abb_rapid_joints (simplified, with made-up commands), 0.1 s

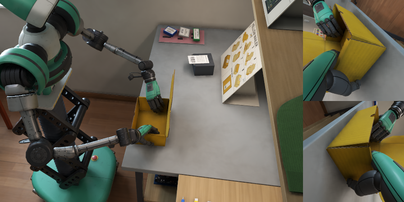R joints 16 35 -30 95 68 -45 -91, 506 -121 823, 61 6 -79, -6 100 4, 4, tips 17 40 123, 20 58 125, 4 59 125, -12 59 122, -28 59 109. L joints 23 36 -36 94 67 -50 -77, 500 117 821, 47 -3 -88, -1 100 -3, 28, tips 15 -35 124, 21 -79 125, 4 -77 125, -13 -72 122, -28 -66 110. Torso joints 321. Base. Camera 646 -1051 2000, -11 71 -70, 99 14 -1
T_ROB_R: MoveAbsJ [16.5,34.9,-30.4,95.4,67.7,-44.9,-91.0], v10, fine, tool0;
T_ROB_R: g_MoveTo 3.6;
T_ROB_R: Set_thumb [17.2,39.9,123.1];
T_ROB_R: Set_index [19.9,58.2,124.7];
T_ROB_R: Set_middle [3.6,58.8,125.2];
T_ROB_R: Set_ring [-12.4,59.4,121.7];
T_ROB_R: Set_little [-27.8,59.2,109.3];
T_ROB_L: MoveAbsJ [23.1,36.2,-36.4,93.8,67.0,-49.8,-77.4], v10, fine, tool0;
T_ROB_L: g_MoveTo 28.1;
T_ROB_L: Set_thumb [15.4,-34.6,124.3];
T_ROB_L: Set_index [21.2,-78.5,125.4];
T_ROB_L: Set_middle [4.0,-76.8,125.1];
T_ROB_L: Set_ring [-12.9,-72.4,121.5];
T_ROB_L: Set_little [-27.6,-66.3,109.5];
Set_torso [320.6];
Set_base [0.0,0.0,0.0];

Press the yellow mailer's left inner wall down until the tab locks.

T_ROB_R: MoveAbsJ [16.4,34.6,-30.4,94.4,68.6,-44.3,-92.6], v40, fine, tool0;
T_ROB_R: g_MoveTo 0.1;
T_ROB_R: Set_thumb [18.4,65.1,110.7];
T_ROB_R: Set_index [20.6,45.1,119.6];
T_ROB_R: Set_middle [4.3,50.3,121.4];
T_ROB_R: Set_ring [-12.3,56.4,120.7];
T_ROB_R: Set_little [-27.0,56.8,108.6];
T_ROB_L: MoveAbsJ [23.3,36.1,-36.4,93.5,67.1,-49.9,-77.5], v20, fine, tool0;
T_ROB_L: g_MoveTo 23.6;
T_ROB_L: Set_thumb [15.4,-39.0,123.9];
T_ROB_L: Set_index [21.2,-76.8,125.4];
T_ROB_L: Set_middle [4.1,-76.4,125.5];
T_ROB_L: Set_ring [-12.8,-72.2,121.5];
T_ROB_L: Set_little [-27.4,-69.8,109.5];
Set_base [0.0,0.1,0.0];
